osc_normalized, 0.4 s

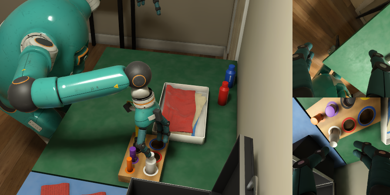R 557 -474 124, 22 -7 -97, 40 92 2, 56, tips 0 -37 146, 12 36 146, -12 36 147. L 381 306 203, 8 0 -100, 71 -71 6, 126, tips 0 75 145, 12 -74 146, -12 -74 146. Base. Camera 677 -1164 847, -16 77 -62, 98 21 0

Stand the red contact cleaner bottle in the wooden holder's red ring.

[0.147, 0.309, 0.039, -0.007, -0.026, 0.109, 0.06, 0.000, 0.000, 0.000, 0.000, 0.000, 0.000, 0.000, 0.000, 0.000, 0.000, 0.000, 0.000, 0.000, 0.000, 0.000, -1.00, 0.000, 0.000, 0.000, 0.000, 0.000, 0.000, 0.000, 0.000, 0.000, 0.000, 0.000, 0.000]
